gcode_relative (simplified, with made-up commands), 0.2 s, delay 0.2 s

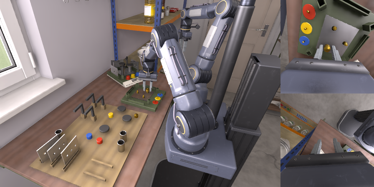R 191 -484 1113, 0 0 -100, -58 82 0, 40. L 351 -191 916, 0 0 -100, 98 18 0, 29. Base. Camera 112 713 1482, 26 -80 -54, -95 -31 2

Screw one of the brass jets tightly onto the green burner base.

T2 G91 G1 X0.5 Y-0.2 Z0.0 A0.0 B0.0 C0.5 S18.3
